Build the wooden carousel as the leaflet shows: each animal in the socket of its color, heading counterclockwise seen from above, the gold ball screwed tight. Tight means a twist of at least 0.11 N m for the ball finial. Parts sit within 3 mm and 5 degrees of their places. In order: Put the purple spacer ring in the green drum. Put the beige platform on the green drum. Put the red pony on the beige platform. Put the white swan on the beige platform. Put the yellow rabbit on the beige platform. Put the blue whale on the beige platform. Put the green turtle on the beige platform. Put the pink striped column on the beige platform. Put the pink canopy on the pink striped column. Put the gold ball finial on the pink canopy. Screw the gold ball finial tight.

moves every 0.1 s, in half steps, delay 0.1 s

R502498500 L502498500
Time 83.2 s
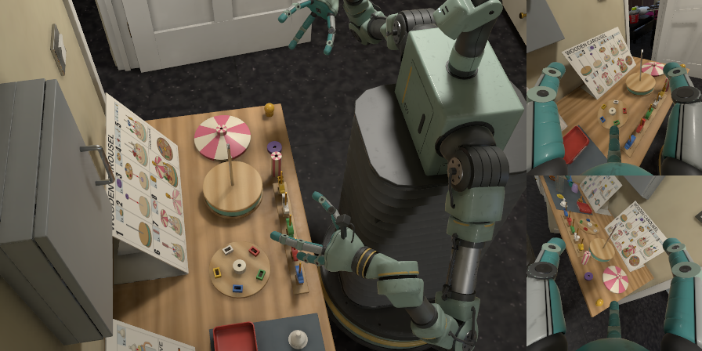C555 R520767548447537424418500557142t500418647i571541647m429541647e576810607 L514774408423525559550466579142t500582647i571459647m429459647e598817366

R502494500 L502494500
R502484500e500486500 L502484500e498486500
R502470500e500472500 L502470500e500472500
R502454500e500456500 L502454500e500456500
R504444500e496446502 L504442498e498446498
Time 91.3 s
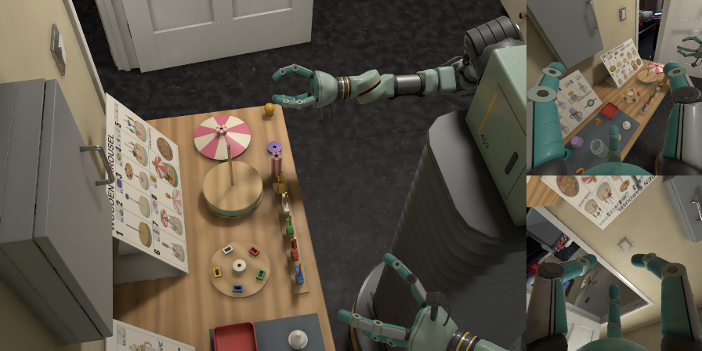C555 R504784514401499490504404472058t500463646i532518647m468518647e633789531 L540735351422525558549466580142t500582647i571459647m429459647e625779311

R495626524475514431500
R506624517477514431500
R517620512481516432500
R527612507485516432500e445468540
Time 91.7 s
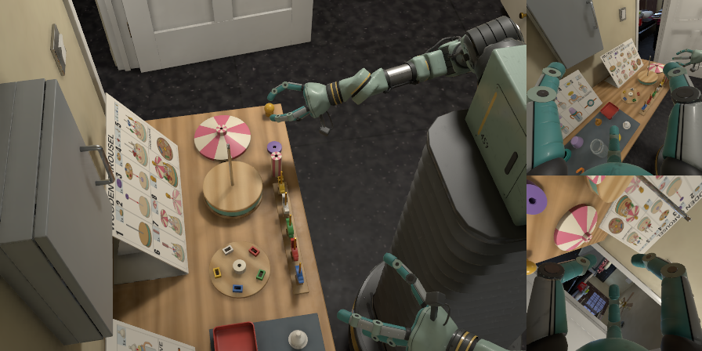C555 R504807518407537495464408488058t500463646i532518647m468518647e626781543 L540735351422525558549466580142t500582647i571459647m429459647e625779311

R536602504489516434500e447476528
R538582502492516445500e456484517
R536562500495514457500
R528540499497510470500
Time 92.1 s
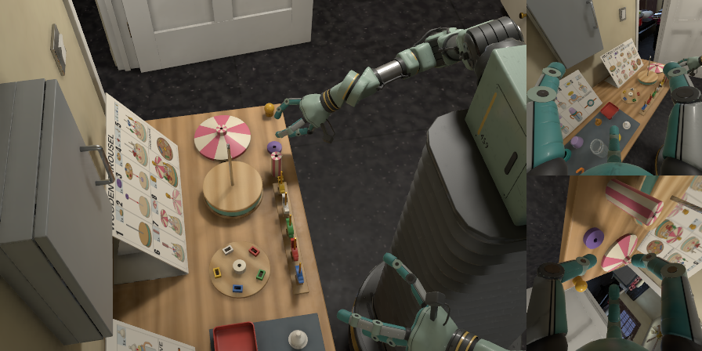C555 R510826519426568500432426499058t500463646i532518647m468518647e618777548 L540735351422525558549466580142t500582647i571459647m429459647e625779311

R518524500498506480500
R510512501
R506504501
hold
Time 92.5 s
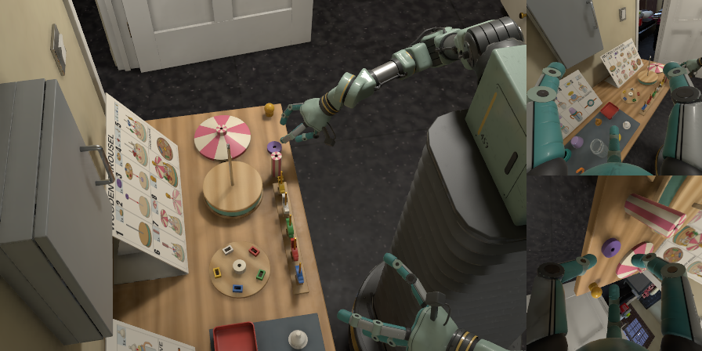C555 R513831519435576501424435502058t500463646i532518647m468518647e615777548 L540735351422525558549466580142t500582647i571459647m429459647e625778311

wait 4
R502496500
hold
R502494500
hold
hold
hold
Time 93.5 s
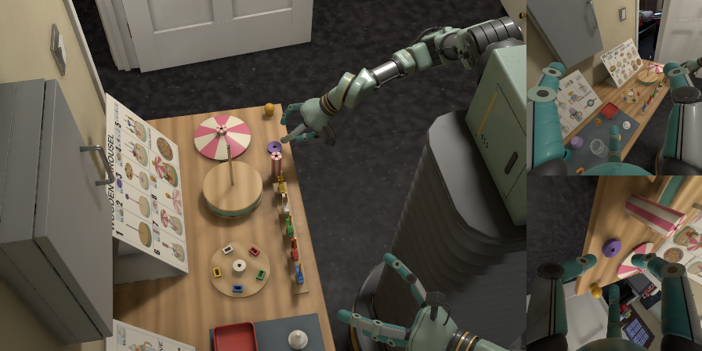C555 R513830519435576501424435502058t500463646i532518647m468518647e615777548 L540735351422525558549466580142t500582647i571459647m429459647e625778311

Rt500510500i502502500m498502500
Rt500509504
Rt500519497m498501500
Rt500527487
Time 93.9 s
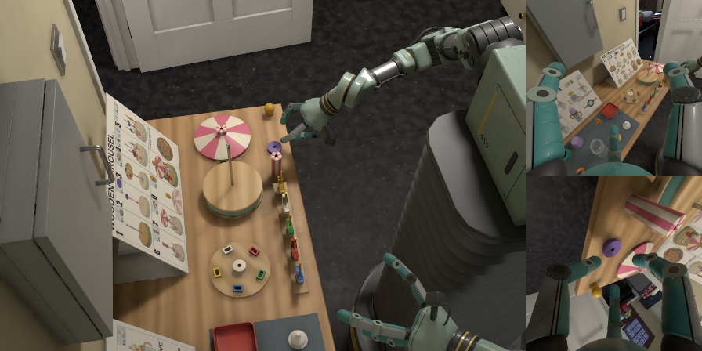C555 R513830519435576501424435502055t500471648i533520647m467520647e615777548 L540735351422525558549466580142t500582647i571459647m429459647e625778311

Rt500527485i501500500
Rt500523484
Rt500518486
Rt500516487
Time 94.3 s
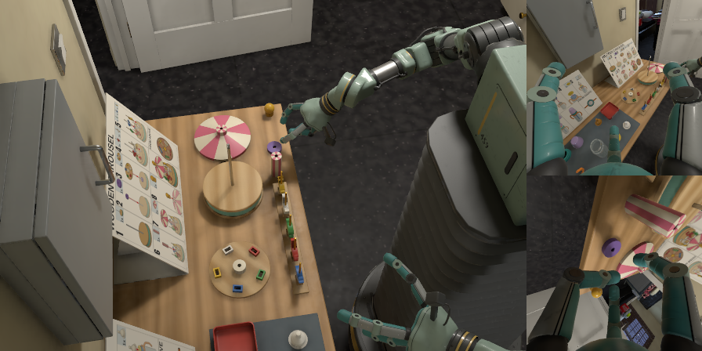C555 R513830519435576501424435502039t500504630i534520647m466519647e615777548 L540735351422525558549466580142t500582647i571459647m429459647e625778311

Rt500514489
Rt500513483
Rt500511486
Rt500506490
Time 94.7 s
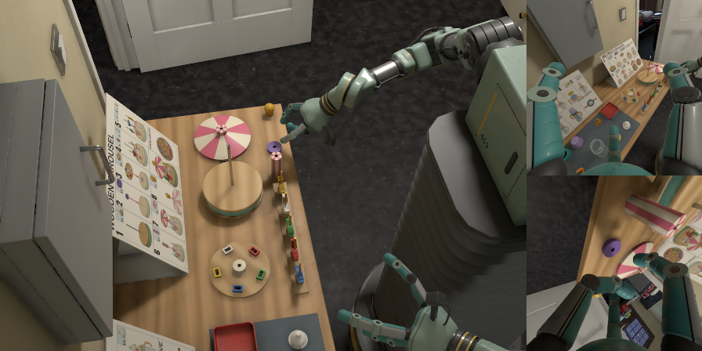C555 R513830519435576501424435502052t500523612i534520647m466519647e615777548 L540735351422525558549466580142t500582647i571459647m429459647e625778311

Rt500502494
R500502498t500500496
R494522497t500500496
R489544495t500500495
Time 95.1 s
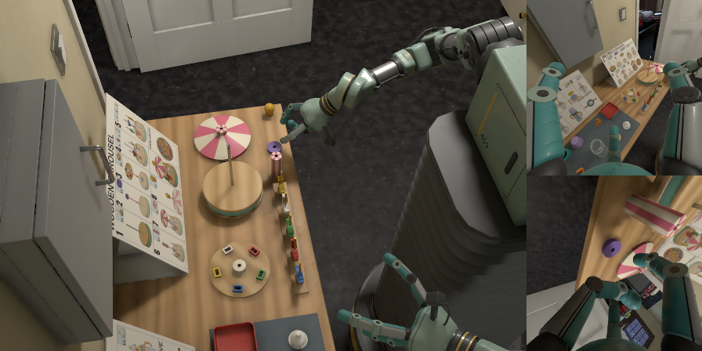C555 R513831519435576501424435502054t500527603i534520647m466519647e615777548 L540735351422525558549466580142t500582647i571459647m429459647e625778311

R483558494
R481558494
R482550496
R486540496t500500501
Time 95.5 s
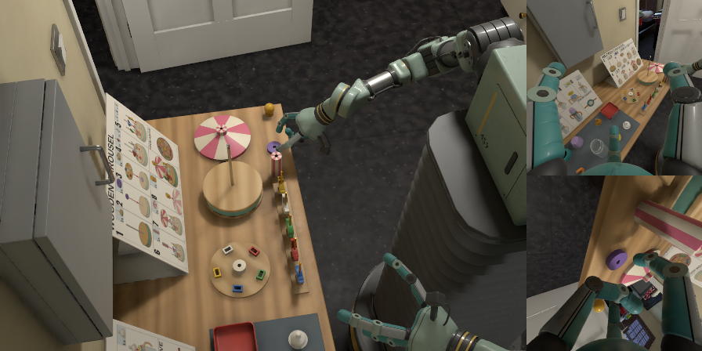C555 R510840518435576501424435502054t500527599i534520647m466519647e613781543 L540735351422525558549466580142t500582647i571459647m429459647e625778311

R486530498t500501501
R486524500t500501502
R488514501
Rt500501502
